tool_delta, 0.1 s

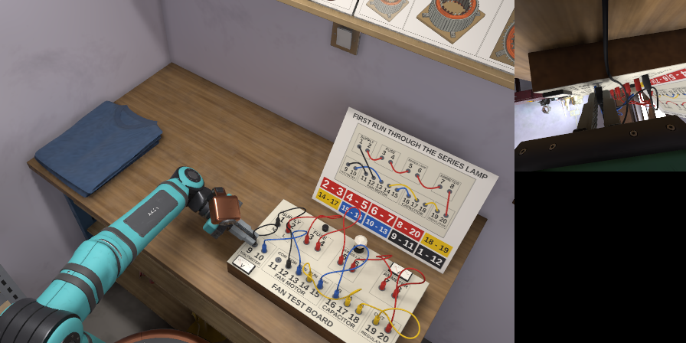R -21 1070 708, 79 47 -40, 46 0 89, 11. Camera 1153, 0 75 66, 100 1 0

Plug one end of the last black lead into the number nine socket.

R502500502500500500489
